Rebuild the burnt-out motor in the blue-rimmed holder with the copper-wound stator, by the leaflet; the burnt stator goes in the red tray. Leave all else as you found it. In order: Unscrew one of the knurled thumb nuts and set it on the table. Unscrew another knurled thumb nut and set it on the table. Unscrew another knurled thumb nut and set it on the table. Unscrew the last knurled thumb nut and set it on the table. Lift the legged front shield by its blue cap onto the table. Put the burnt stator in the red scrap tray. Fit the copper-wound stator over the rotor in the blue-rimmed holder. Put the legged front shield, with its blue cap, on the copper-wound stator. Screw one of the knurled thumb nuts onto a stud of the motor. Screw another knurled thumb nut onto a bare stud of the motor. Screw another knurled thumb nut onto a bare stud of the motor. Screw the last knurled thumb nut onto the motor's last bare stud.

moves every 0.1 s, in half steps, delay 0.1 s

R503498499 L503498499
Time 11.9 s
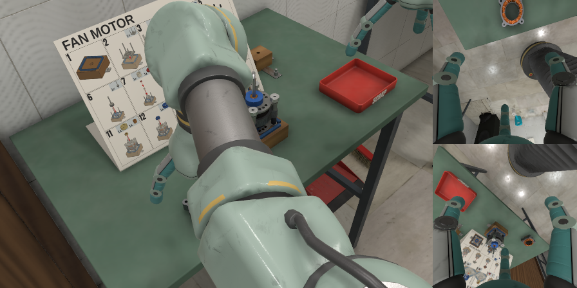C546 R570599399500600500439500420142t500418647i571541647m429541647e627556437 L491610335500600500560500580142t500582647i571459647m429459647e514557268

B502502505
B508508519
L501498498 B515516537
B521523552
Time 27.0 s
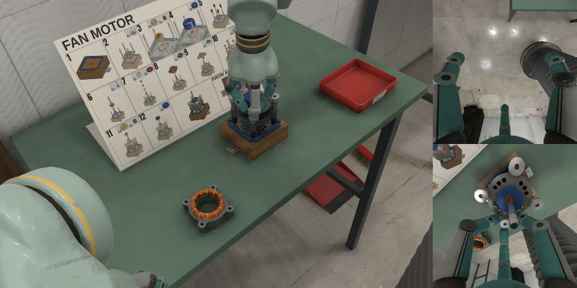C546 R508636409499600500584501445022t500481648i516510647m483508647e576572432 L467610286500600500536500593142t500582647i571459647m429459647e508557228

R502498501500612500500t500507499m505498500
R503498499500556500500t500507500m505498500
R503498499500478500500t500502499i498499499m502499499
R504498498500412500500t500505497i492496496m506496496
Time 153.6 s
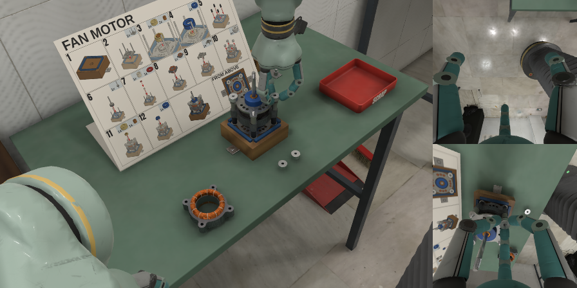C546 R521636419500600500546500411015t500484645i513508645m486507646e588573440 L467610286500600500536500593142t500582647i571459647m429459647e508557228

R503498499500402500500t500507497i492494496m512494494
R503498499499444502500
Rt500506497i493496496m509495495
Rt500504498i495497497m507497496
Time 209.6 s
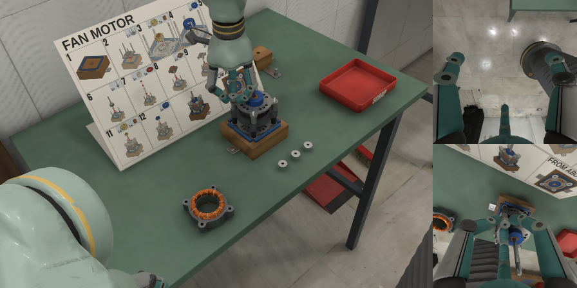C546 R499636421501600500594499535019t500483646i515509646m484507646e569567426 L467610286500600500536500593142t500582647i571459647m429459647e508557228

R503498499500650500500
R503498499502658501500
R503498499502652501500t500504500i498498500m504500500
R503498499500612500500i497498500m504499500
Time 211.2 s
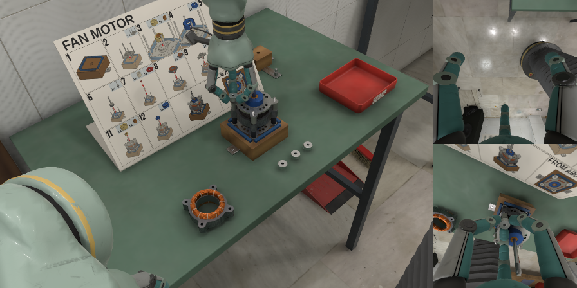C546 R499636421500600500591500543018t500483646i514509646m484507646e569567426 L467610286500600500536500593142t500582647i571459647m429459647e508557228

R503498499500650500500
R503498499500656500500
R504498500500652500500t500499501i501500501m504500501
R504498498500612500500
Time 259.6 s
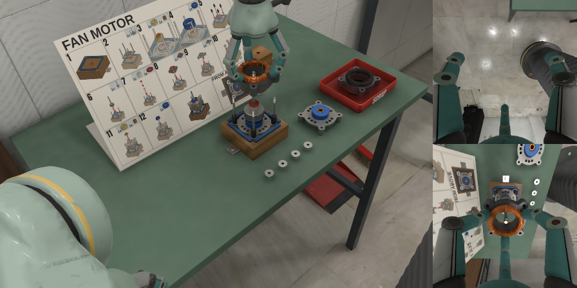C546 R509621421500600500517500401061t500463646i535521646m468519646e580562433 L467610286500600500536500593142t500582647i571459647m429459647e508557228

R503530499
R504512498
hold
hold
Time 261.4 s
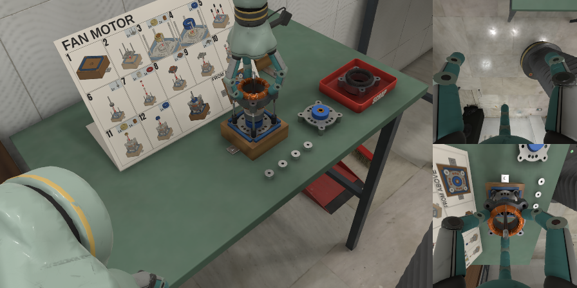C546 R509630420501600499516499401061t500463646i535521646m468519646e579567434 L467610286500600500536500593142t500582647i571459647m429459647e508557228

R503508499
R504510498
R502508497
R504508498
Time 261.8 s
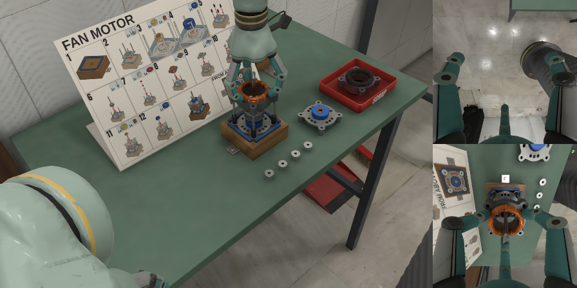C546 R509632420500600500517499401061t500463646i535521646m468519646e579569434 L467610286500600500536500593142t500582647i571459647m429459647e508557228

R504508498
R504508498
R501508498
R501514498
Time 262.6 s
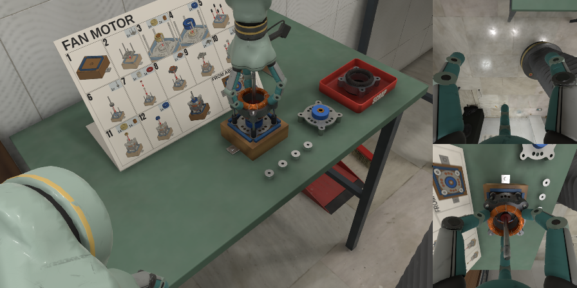C546 R509637420501600499516499401060t500463646i535521646m468519646e578572434 L467610286500600500536500593142t500582647i571459647m429459647e508557228

R504506498
R501508498
R501508498
R501508498
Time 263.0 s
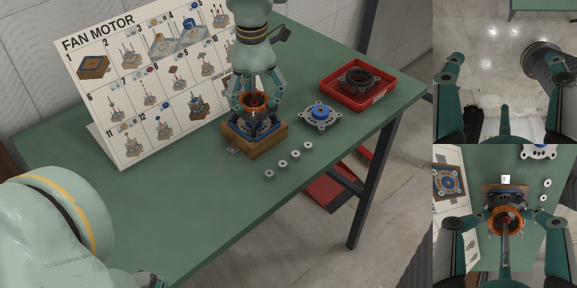C546 R509639420500600499517499401060t500463646i535521646m468519646e578573434 L467610286500600500536500593142t500582647i571459647m429459647e508557228

R502508497
R504508498
R504508498
R504506498
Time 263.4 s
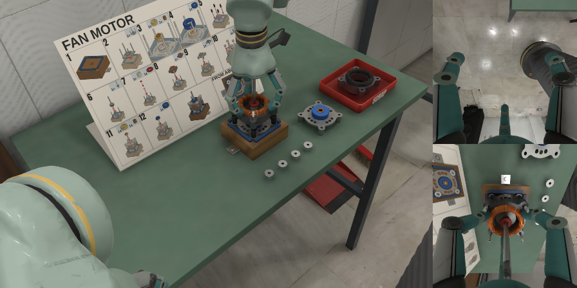C546 R509642420500600499516499401060t500463646i535521646m468519646e578575435 L467610286500600500536500593142t500582647i571459647m429459647e508557228

R501504498
R501504498
R501502498
hold
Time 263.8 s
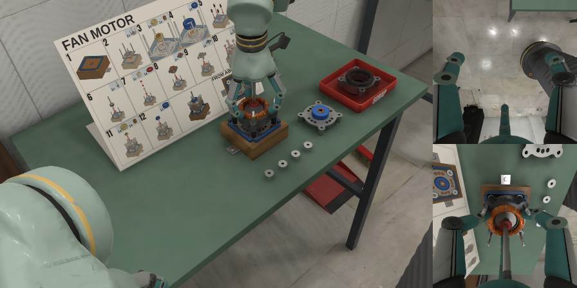C546 R509643420500600499516499401060t500463646i535521646m468519646e578575435 L467610286500600500536500593142t500582647i571459647m429459647e508557228

hold
hold
R501494498
hold
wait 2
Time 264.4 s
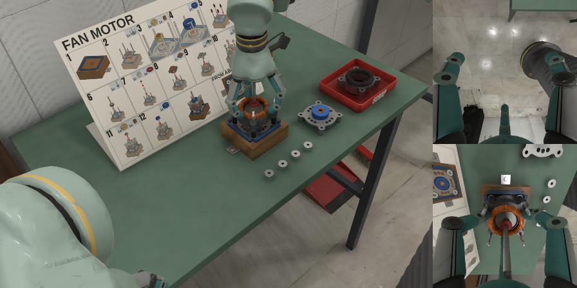C546 R509643420500600499516499401060t500463646i535521646m468519646e578575435 L467610286500600500536500593142t500582647i571459647m429459647e508557228

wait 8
R503498499t500517495i478487492m521488492
R504500498t500506499i491495498m508495498
R504504498t500499500i501500500m499500500
Rt500498500i502501500m498501500
Rt500498500i503502500m497502500
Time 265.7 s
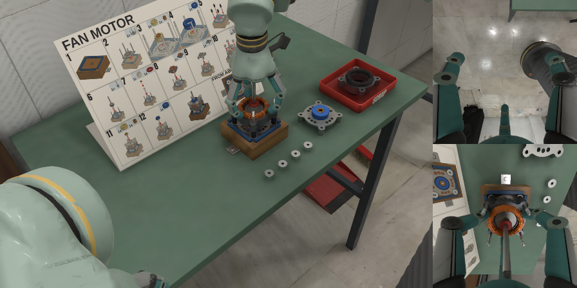C546 R509643420500600500517500401064t500461646i536521646m467519646e578575435 L467610286500600500536500593142t500582647i571459647m429459647e508557228

Rt500497500i503502500m497502500
Rt500494500i505503500m495503500
Rt500493500
Rt500494500i502500500
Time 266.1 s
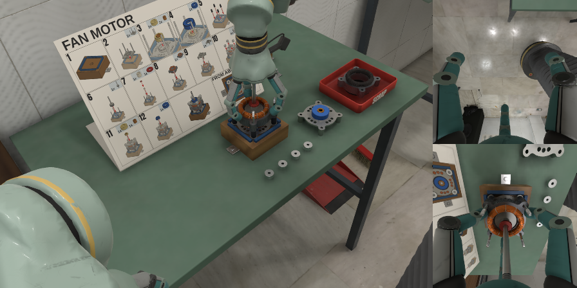C546 R509644420500600500517500401073t500456646i540524646m463522646e578576435 L467610286500600500536500593142t500582647i571459647m429459647e508557228

Rt500498501i500499501m498501501
Rt500501501
Rt500502500i498499500m501499500
R503496499t500505499i494496499m507496499
R503478499t500509498i489493498m511493498
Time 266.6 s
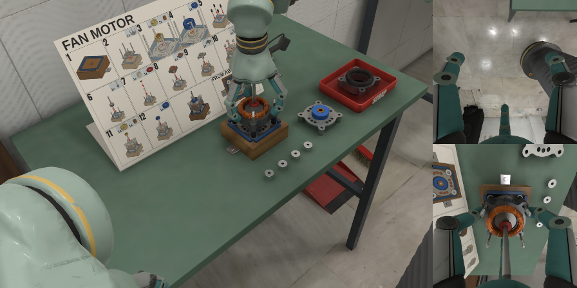C546 R509644420500600500517499401074t500454647i539523646m462522646e578576435 L467610286500600500536500593142t500582647i571459647m429459647e508557228

R503456499i491494499m507496499
R503428499t500505500m506497500
R503406499i497498500
R503396499t500493501i508504501m491505501
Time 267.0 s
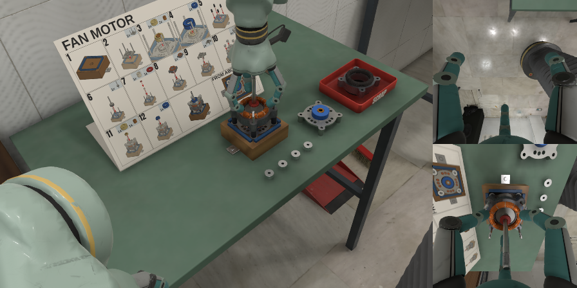C546 R509635420500600500516500401056t500462646i531518645m470517646e579571434 L467610286500600500536500593142t500582647i571459647m429459647e508557228

R504390498t500501501i499499501m501499501
R510386499t500504501i497498501m503498501
R519384503t500511500i496498500m504498500
R544410509t500505500i496498500m504498500
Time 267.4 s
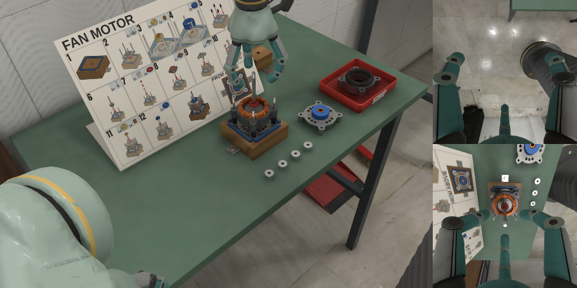C546 R510618420500600500517500401054t500465647i531518646m470517647e580561433 L467610286500600500536500593142t500582647i571459647m429459647e508557228

R571448514500498500500t500504500i496498500
R596504520t500505499i493496499m508495498
R610550524t500502500i499499500m501499500
R612584525500498500500i500500501
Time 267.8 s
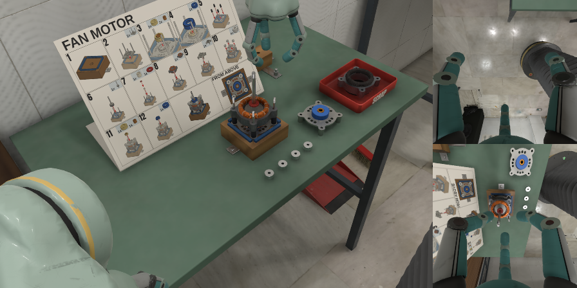C546 R522614423500600500517500402043t500470646i526515646m475514646e592559439 L467610285500600500536500593142t500582647i571459647m429459647e508557228

R607604525i501500501
R600614521t500499500
R593620518
R582624516500498500500
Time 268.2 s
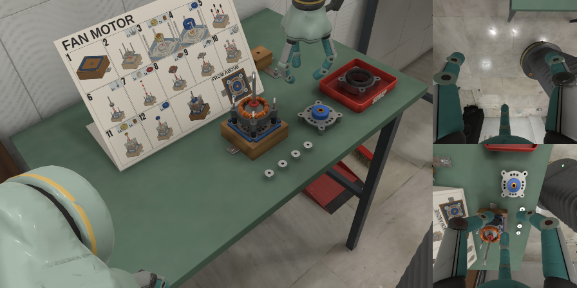C546 R537630427500600500518500402046t500469647i527515647m473515647e603567445 L467610286500600500536500593142t500582647i571459647m429459647e508557228

R571622514
R553604510
R535578505
R518546502
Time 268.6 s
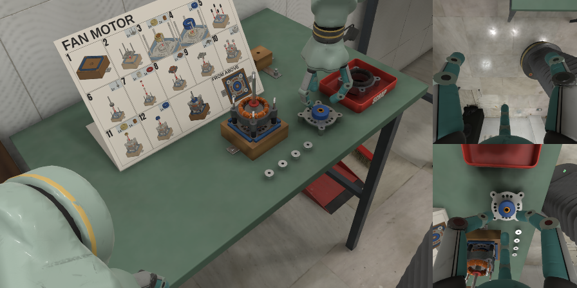C546 R548650429500600500519500402046t500469647i527515647m473515647e615579449 L467610286500600500536500593142t500582647i571459647m429459647e508557228

hold
hold
R502500497
hold
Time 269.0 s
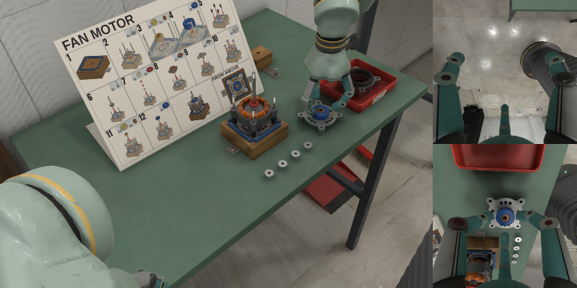C546 R548653429500600500519500402046t500469647i527515647m473515647e615580450 L467610286500600500536500593142t500582647i571459647m429459647e508557228

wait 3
R501508498500502500500
R503520499500504500500
R503528499
R503526499500504500500
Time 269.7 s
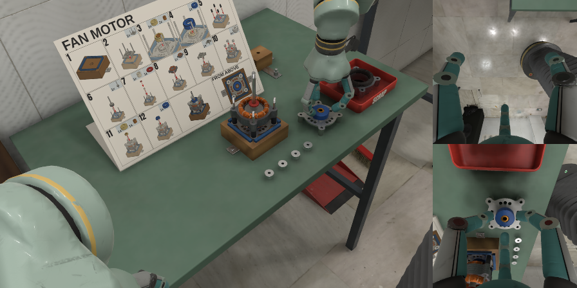C546 R549655429500600500518500402046t500469647i527515647m473515647e615582450 L467610286500600500536500593142t500582647i571459647m429459647e508557228

R501518498
hold
hold
Rt500504500i496498500m504498500
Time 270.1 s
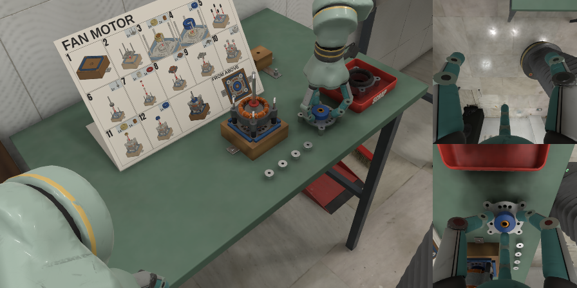C546 R548658429500600500516500401046t500469647i527515647m473515647e614583450 L467610286500600500536500593142t500582647i571459647m429459647e508557228

Rt500505500i495497500
Rt500505500i495497500m505497500
Rt500505500i495497500m505497500
Rt500500499i499500500m505497500
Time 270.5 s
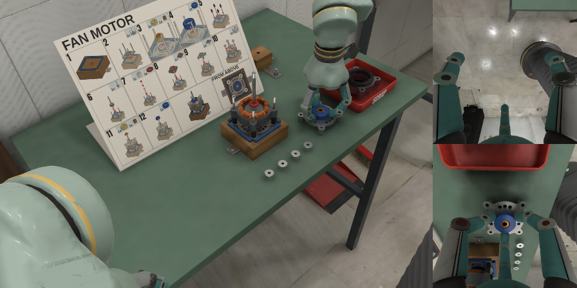C546 R548658429500600500516500401037t500473647i523513647m477513647e614583450 L467610286500600500536500593142t500582647i571459647m429459647e508557228

Rt500503499i495497498m504498499
Rt500508497i489494495m510495495
Rt500511496i486492494m512493494
hold
Rm511494495
Rt500509497
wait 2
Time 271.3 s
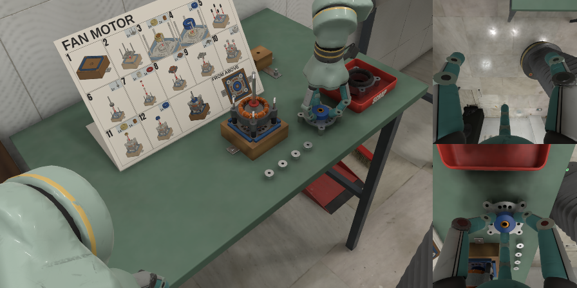C546 R548658429500600500516500401034t500475646i522512647m479512647e614583450 L467610286500600500536500593142t500582647i571459647m429459647e508557228

R503478499
R501458498e498476499
R499428497
R495404497
R481384493t500511496i486492494m513493494
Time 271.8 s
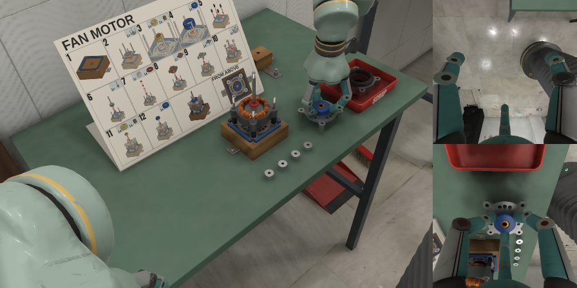C546 R548652430500600500516500401034t500474646i522512647m479512647e615579450 L467610286500600500536500593142t500582647i571459647m429459647e508557228

R464374489t500512496i484491493m514492493
R449372484t500513495i483490492m516491492
R436374481
R424380478
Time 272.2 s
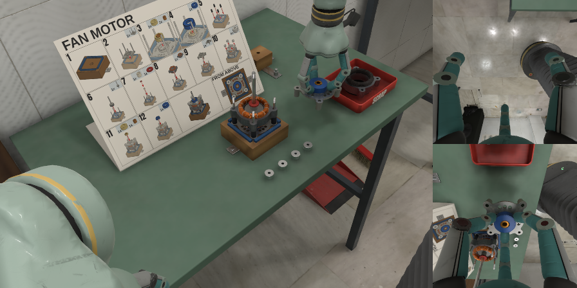C546 R543633428500600500516500401034t500475646i522512647m479512646e609570447 L467610286500600500536500593142t500582647i571459647m429459647e508557228

R416386476
R409394476
R403402474
R397420473
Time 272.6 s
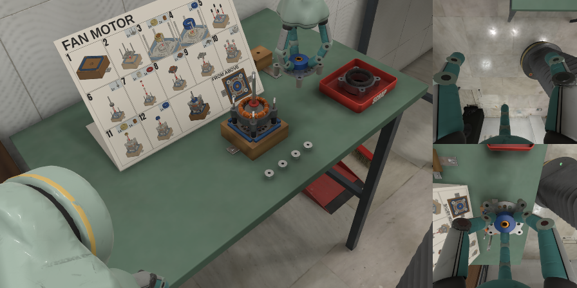C546 R531617425500600500516500401034t500475646i522512647m479512646e599562443 L467610286500600500536500593142t500582647i571459647m429459647e508557228

R398442471502498501500
R413484476
R435522483
R463544491
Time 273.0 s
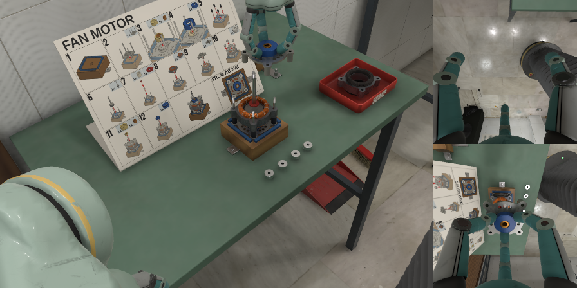C546 R513608421501600500517500401034t500475646i522512647m479512646e582556432 L467610285500600500536500593142t500582647i571459647m429459647e508557228

R484546495
R497530498
hold
hold
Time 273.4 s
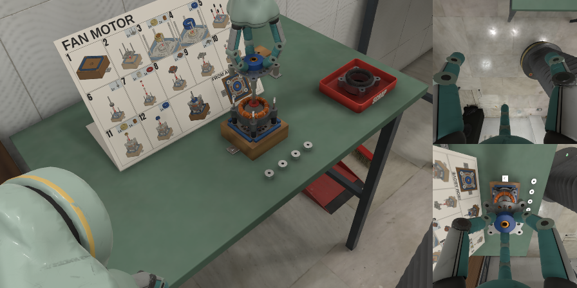C546 R509614420500600500517500401034t500475646i522512647m479512646e579559432 L467610286500600500536500593142t500582647i571459647m429459647e508557228

hold
hold
R503498499500502500500
R503500499500504500500
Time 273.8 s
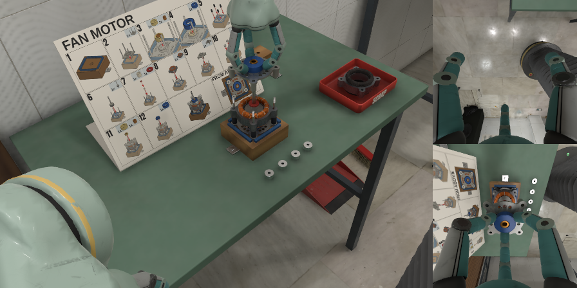C546 R509615420500600500517500401034t500475646i522512647m479512646e579560432 L467610286500600500536500593142t500582647i571459647m429459647e508557228

R503504499501504498500
R503508499
R501510498
R504512498503502502500
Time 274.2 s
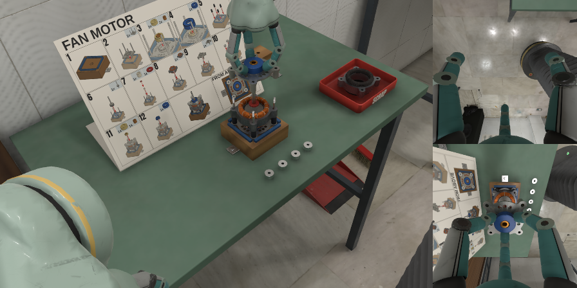C546 R509616420501600501515500401034t500475646i522512647m479512646e579560432 L467610286500600500536500593142t500582647i571459647m429459647e508557228

R505510496506500506500
R506510494509500508500
R506508494509500508500
R506508494507500507500
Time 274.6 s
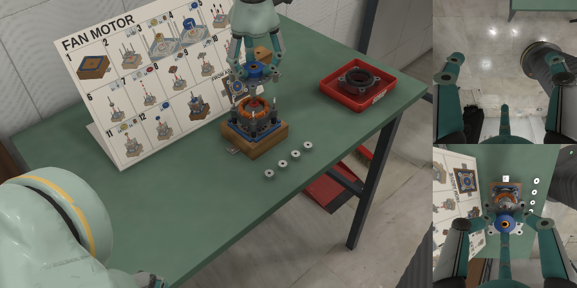C546 R510618420498600504515504401034t500475646i522512647m479512646e580561433 L467610286500600500536500593142t500582647i571459647m429459647e508557228

R505508496
R504508498503500502500
R503508499
R502508501500500500500
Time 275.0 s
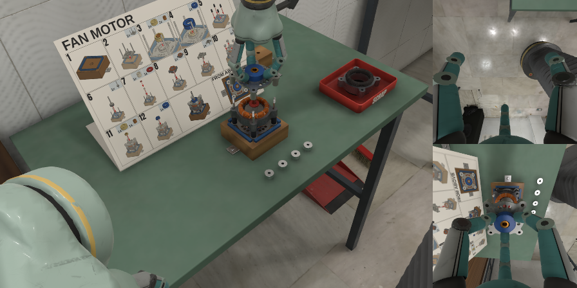C546 R510620419496600507515507401034t500475646i522512647m479512646e581562434 L467610286500600500536500593142t500582647i571459647m429459647e508557228

R502508501497500498500
R501508503493500496500
R501510503492500495500
R501510503493500493500
